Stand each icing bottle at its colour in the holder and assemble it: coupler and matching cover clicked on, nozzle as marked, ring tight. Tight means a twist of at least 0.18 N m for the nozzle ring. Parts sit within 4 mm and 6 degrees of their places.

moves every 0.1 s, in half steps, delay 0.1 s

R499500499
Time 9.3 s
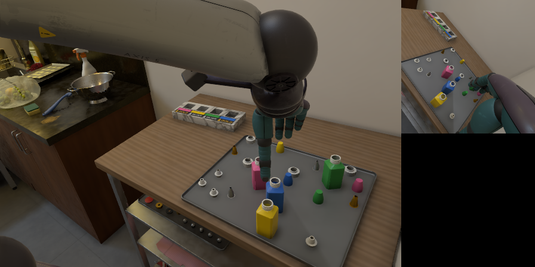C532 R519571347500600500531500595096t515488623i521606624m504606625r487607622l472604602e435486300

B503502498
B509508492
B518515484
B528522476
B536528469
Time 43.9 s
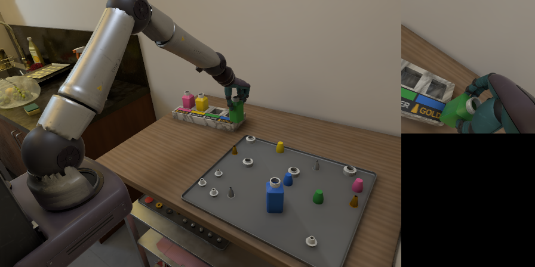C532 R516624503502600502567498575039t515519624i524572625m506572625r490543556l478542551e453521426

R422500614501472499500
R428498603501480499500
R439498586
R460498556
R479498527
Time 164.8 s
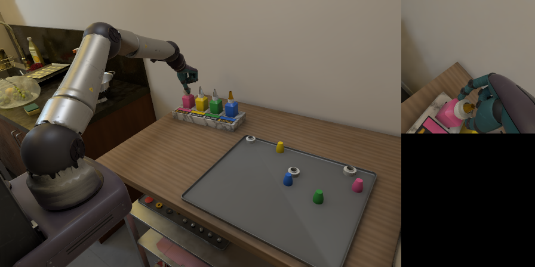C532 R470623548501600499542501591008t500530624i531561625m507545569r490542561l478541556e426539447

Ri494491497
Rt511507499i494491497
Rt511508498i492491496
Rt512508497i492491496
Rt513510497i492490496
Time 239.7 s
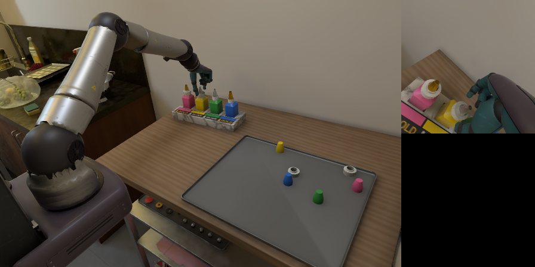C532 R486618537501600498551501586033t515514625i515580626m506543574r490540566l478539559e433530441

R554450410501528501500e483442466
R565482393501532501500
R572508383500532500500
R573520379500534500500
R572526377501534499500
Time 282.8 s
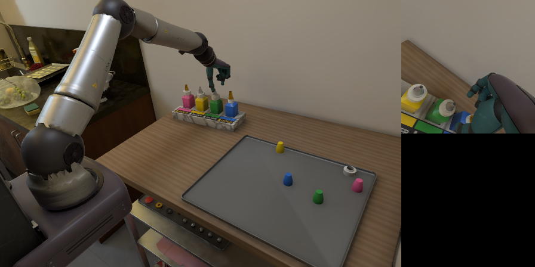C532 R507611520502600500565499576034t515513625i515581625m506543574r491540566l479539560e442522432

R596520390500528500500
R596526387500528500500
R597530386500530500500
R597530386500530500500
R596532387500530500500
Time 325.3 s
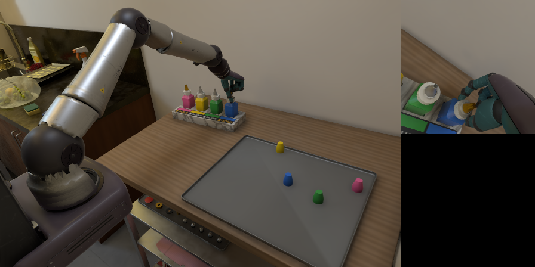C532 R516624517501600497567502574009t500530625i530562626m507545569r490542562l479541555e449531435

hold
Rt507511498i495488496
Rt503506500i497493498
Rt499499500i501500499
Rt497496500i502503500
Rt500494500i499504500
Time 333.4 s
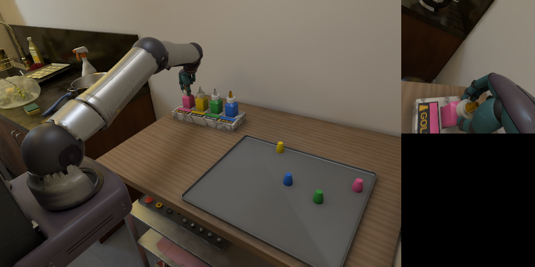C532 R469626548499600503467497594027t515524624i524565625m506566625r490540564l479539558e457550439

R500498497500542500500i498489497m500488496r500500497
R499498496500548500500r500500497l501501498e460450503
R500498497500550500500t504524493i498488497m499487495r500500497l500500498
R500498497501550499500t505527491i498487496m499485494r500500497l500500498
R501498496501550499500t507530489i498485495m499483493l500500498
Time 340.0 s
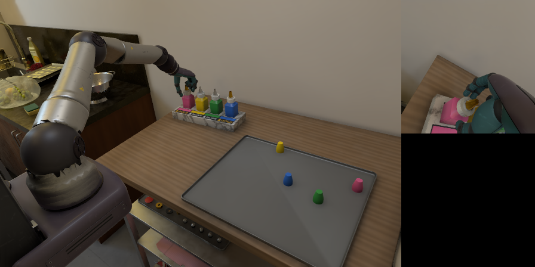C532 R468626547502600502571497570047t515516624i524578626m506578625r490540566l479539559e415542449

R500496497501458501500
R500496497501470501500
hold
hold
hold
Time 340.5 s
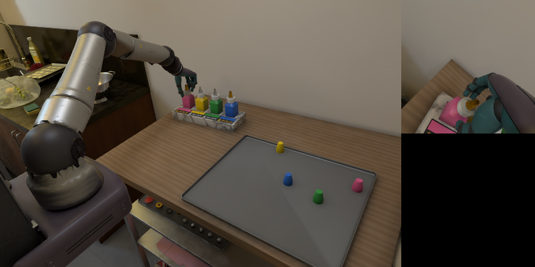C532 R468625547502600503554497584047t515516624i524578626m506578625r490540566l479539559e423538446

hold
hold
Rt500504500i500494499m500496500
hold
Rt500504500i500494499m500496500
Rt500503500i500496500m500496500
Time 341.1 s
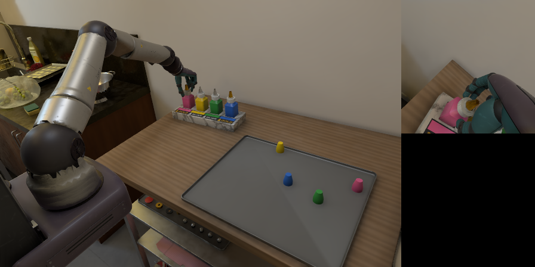C532 R468625547501600503554497584038t515520624i524572625m506574625r490540566l479539559e423538446

Rt500503500i500496500m500496500
Rt500503500m500496500
Rt500503500i500496500m500496500
Rt500504500i500496500m500496500
Rm500501500
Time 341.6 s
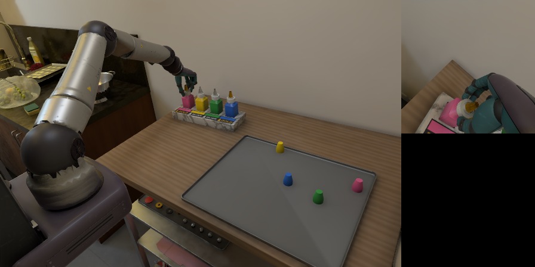C532 R468625547501600503554497584030t515523624i524567625m506569625r490540566l479539559e423538446

Rt500506499i499499499m500498499
Rt502518495i498493498m500492497r500500498l500500498
Rt503527491i498488496m500486495r500500497
Ri498487496l500500497
Rt502525492i498485496m500486495r500500497
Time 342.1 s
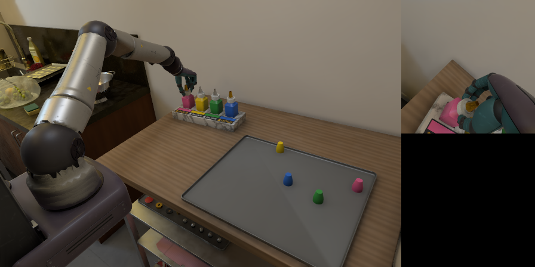C532 R468625547501600503554497584026t515526624i524567625m506569625r490540563l479539557e423538446

Rt502526492m500485495r500500497l501501498
Rt502527491r500500497l501501498
Rt503528490r500500497l500501498
Ri498485495r500500497l500500498
R500498497501504499500t503529489m499485494l500500498
R500498497501512499500t503530489r500501498l500501498
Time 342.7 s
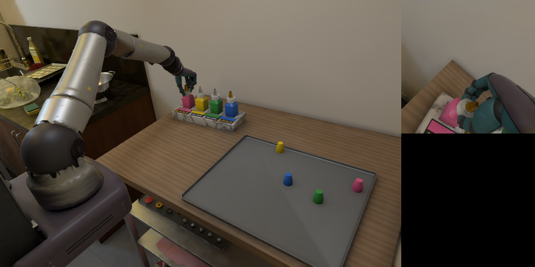C532 R468625547501600503554497584026t515526624i524566625m506568625r490540559l479540553e423538446

R500498497500520500500
R500498497500526500500
R500498497500528500500r499501499l500501499
R500498497500528500500
R501498496500528500500
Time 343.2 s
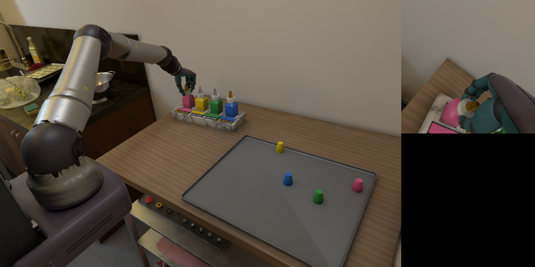C532 R468625547502600503566497575026t512527624i524566625m506569625r490541557l478542552e416541448

R501498496500530500500t508529489m500483493r500502499
R500498494500526500500
R500498494500520500500
R500498494500516500500t512529490
R501498496500496500500
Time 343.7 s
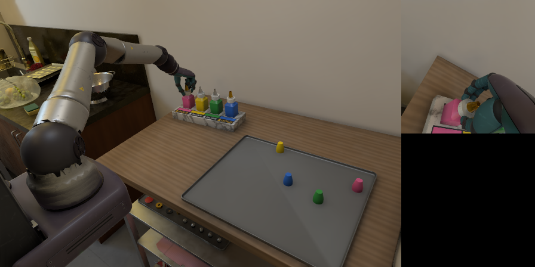C532 R468625547502600503577497564025t509527623i525565625m507570625r490543556l478542551e412545450

hold
Rt514529490m498482493
hold
R500498497t514529489
Rt509518495i498491497m500489496
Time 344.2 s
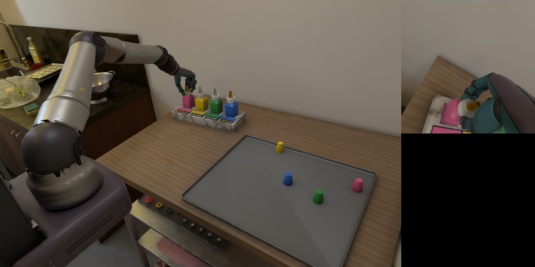C532 R468625547502600503575497566025t510527623i525565625m506569625r490543556l478542551e413544449

Rt501503500i500499500m500498500
Rt500498500i500502500m500502500
Rt500497500i500504500m500504500
Rt502492500i500508500m500508500r500499501l500499501
Rt504489500i500511500m500509500r500500503l500500503
Rt504493500i499511500m500504500r500499504l500499504
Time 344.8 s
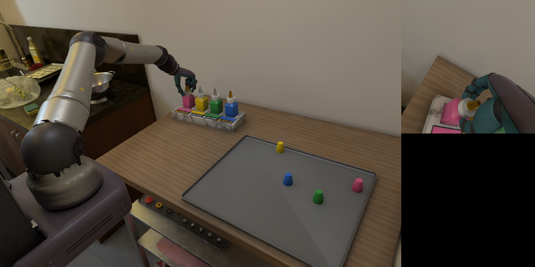C532 R468625547502600503575497566042t511519624i525574625m506578626r490542557l478542552e413544450

Ri499504501r500498507l501498506
Rt502500501m500498500
Rt501501501r500499504l500499502
Ri500499500r500500502l500500502
Rr500500502
hold
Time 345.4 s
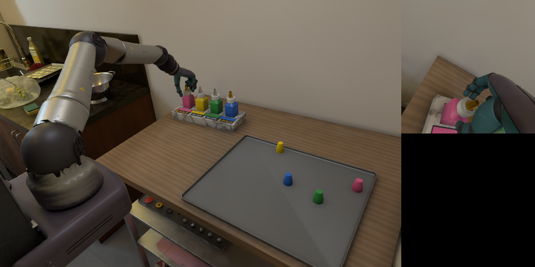C532 R468625547502600503575497566046t514516625i524578626m506577625r490540565l478540559e413544450

Rl501499501
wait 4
R499498496
hold
hold
hold
R506486494500488500500t501494500i500506500m500506500
R513474490500476500500
R522470486500464500500
R527470481500456500500
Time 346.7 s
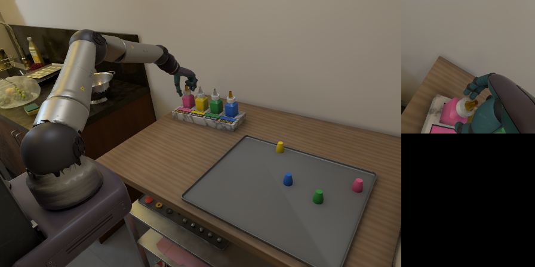C532 R469623547502600502570497571056t515512625i524583626m506582625r490540566l479539560e417540448

R528476480500452500500t500499500
R529476481501450501500
R531476480503450500500
R531476480503450500500
R531476480501448499500
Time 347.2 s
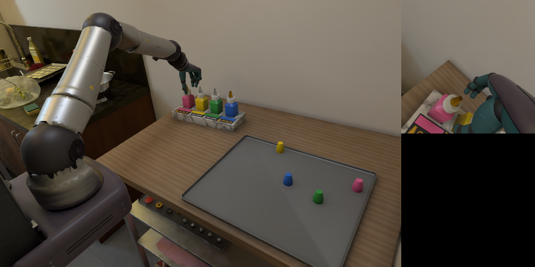C532 R475619543501600503543497590058t515510625i524583626m506583625r490540566l479539560e435531441

R531478480500448500500
R531478480501448501500
R532476478501450501500
R534476477501452501500
R534476477501456501500
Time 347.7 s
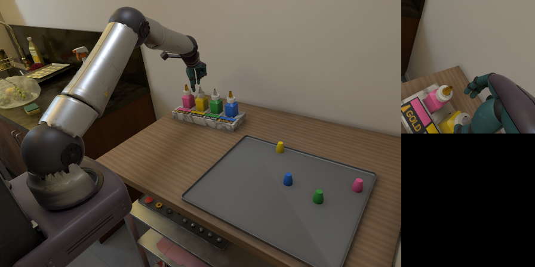C532 R481615540500600503509497600058t515510625i524583626m506583625r490540566l479539560e454531433

R525484483501470501500
R515490490
hold
R501496496500498500500
hold
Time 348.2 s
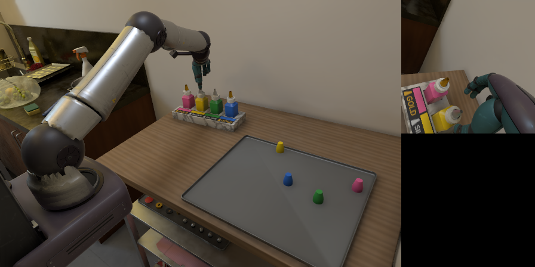C532 R485613538499600504493496600058t515510625i524583626m506583625r490540566l479539560e459534430

hold
R500514494t500505500i500496500m500495500
R498528493
R498544493i500496500m500495500
R500548494t500504500i500494500m500495500
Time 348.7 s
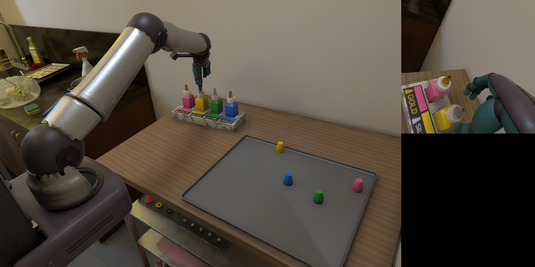C532 R485617537500600503492497600050t515515625i524580626m506579625r490540566l479539560e460535431

R500548497t500504500m500495500
R500542497t500504500i500494500m500495500
R499534496t500504500i500493500m500495500
R500522497t500504500i500493500m500495500
Rt500505500i500493500m500495500
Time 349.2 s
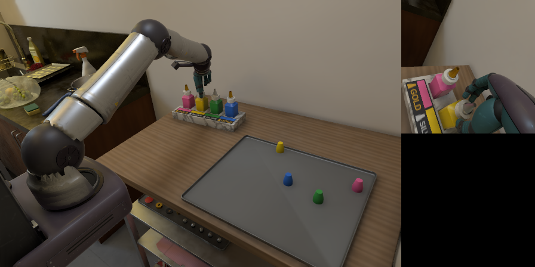C532 R485625537500600503492497600035t515520625i524570626m506571625r490540566l479539560e462539432

Rt500505500i500493500m500495500
Rt499505500i500493500m500495500
Rt500506499i499496499m500497499
Rt501519495i498491497m500492497r500500498l500500498
R500500494500502500500t503531489i497486494m499487494r500500497l500500497
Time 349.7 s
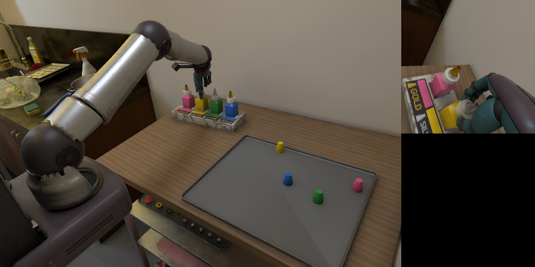C532 R485626537500600504492496600028t515523625i524565626m506567625r490540566l479539559e462539432

R500500497500516500500t503533488i498483494m499485494l501500497
R500498497500530500500t503533488i497481494m499483493r500500497l501500497
R500498497500542500500r500500497
R500498497500546500500l500500498
R500500497500550500500r500500497l500500498
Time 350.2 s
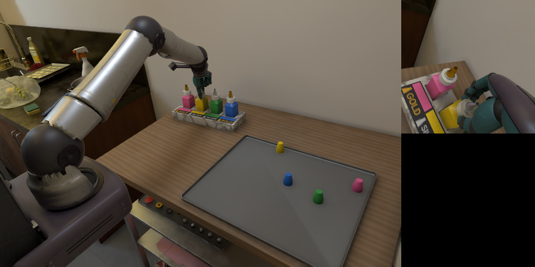C532 R484626537500600503512497599026t514525624i524565626m505567625r490540561l479539555e455535434

R501500496500550497500
R501500496500550497500t505533488r500501497l500501498
R501498496500548497500
R501498496500544500500
R501498496500538500500r499501499l500501499
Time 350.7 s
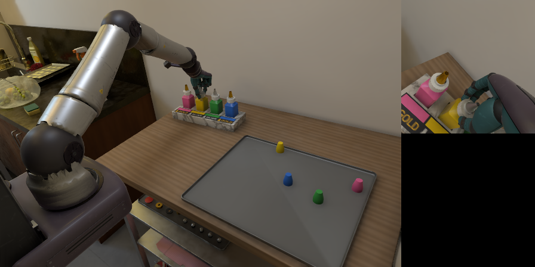C532 R484626537501600503544496590026t513525624i524564626m505567625r490541558l479540553e439532440

R501498496500534500500
R500498497499532499500
R500498497499530499500t508533488r500501499l500501499
R500498497499530499500
R500498497501530499500
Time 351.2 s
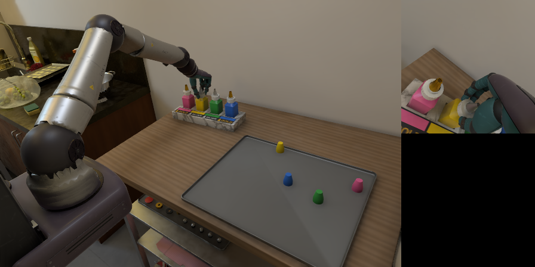C532 R485626537502600503563497578026t512525624i524564626m505567625r490542557l478542551e428535444

R500498497501530499500
R500498497500530500500
R500498497500530500500t509533488i497482493r500501499
R500498497500530500500
R501498496500530500500
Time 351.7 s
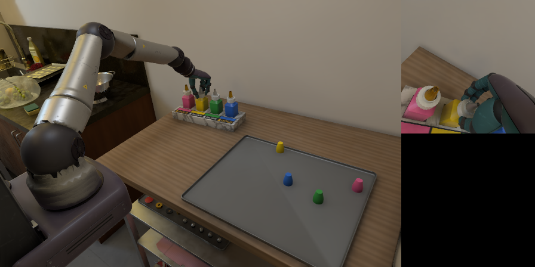C532 R485626538502600503577496564026t512525624i524564626m505567625r490543556l478542551e420539448

R500498494499530499500
R501498496499530499500t511533488
R501498496500530500500
R501498496500530500500
R500498494500530500500
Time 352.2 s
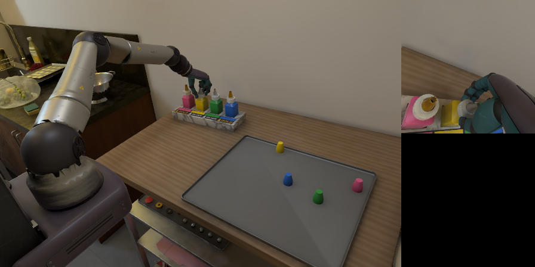C532 R485626538503600502588497547025t512525624i524564626m506567625r490543556l478542551e415545450

R499498496500530500500t512533487
R499498496500530500500
R500498494500532500500
R501498496500532500500t514533487
R501498496500532500500
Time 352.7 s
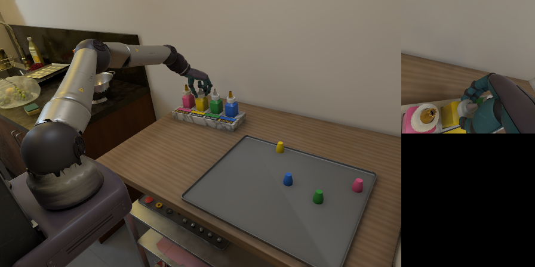C532 R485626538503600501596496529025t511525624i524564626m506567625r490543556l478542551e414551452

R500498494500532500500
R500498494500530500500
R500498494500522500500
Rt516534487m499482492
hold
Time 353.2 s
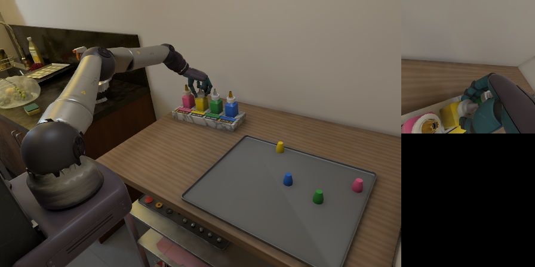C532 R485626538504600501599496513025t511525624i524563625m506567626r490543556l478542551e416556453

hold
hold
hold
Rt512526492i497486496m500487495
Rt504509499i499495499m500495499
Rt500499500i500501500m500501500
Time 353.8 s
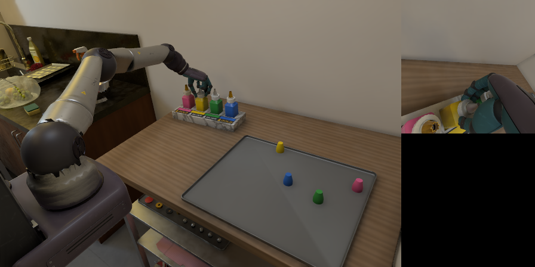C532 R485626538504600501599496513026t512525624i524564626m505567626r490543556l478542551e416557453

Rt500497500i500503500m500503500
Rt501495499i500505499m500505499
Rt502490499i500513499m500512499r500498504l501498502
Rt502493500i499514499m501508500r500499504l501498505
Rt502497500i499508500m501504500r500498507l500499504
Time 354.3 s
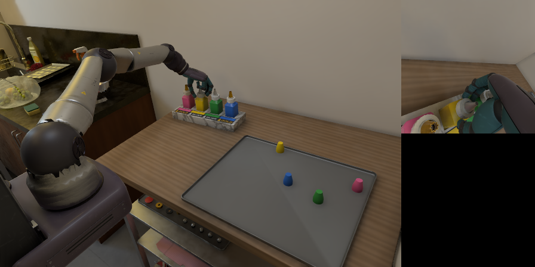C532 R485626537504600500599496511047t513515624i524577625m505578625r490541559l479540553e416557453

Ri499501500l500499503
Rr500500504
Ri500498500r500500502l500500502
Rr500500502l500500502
Rr500500502
Rl501500502
Rr500500501
